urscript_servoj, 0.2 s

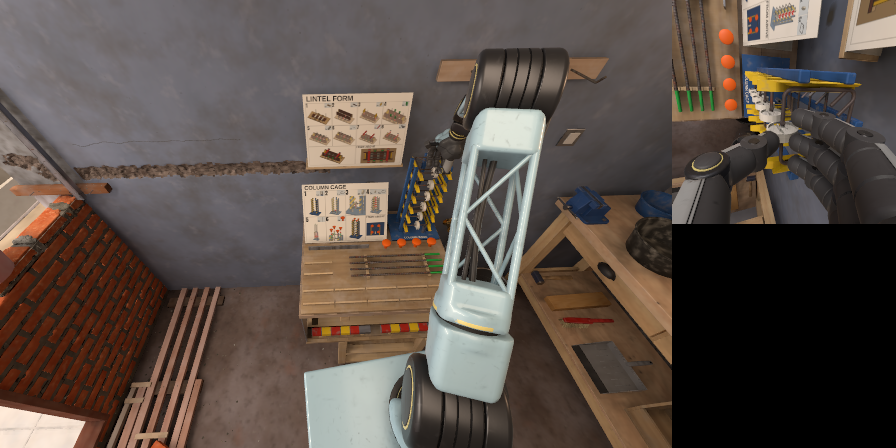R joints 22 42 -8 81 18 42 -33, 837 -363 444, 31 -3 -95, 94 -11 31, 10, tips 0 -17 175, 30 16 178, 0 16 178, -30 16 178. Torso joints 729. Base. Camera 18 190 1079, 67 -11 -74, -16 -99 0
servoj([0.3814, 0.7259, -0.1451, 1.4076, 0.3136, 0.7372, -0.5685])
rq_move(239)
set_thumb([0.000, -0.017, 0.175])
set_index([0.030, 0.016, 0.178])
set_middle([0.000, 0.016, 0.178])
set_ring([-0.030, 0.016, 0.178])
set_torso([0.729])
set_base([0.000, 0.000, 0.0000])

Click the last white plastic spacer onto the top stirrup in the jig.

servoj([0.3820, 0.7306, -0.1440, 1.4067, 0.3144, 0.7335, -0.5693])
rq_move(236)
set_thumb([0.000, -0.019, 0.175])
set_index([0.030, 0.017, 0.178])
set_ring([-0.030, 0.017, 0.178])
set_base([0.000, 0.000, -0.0002])
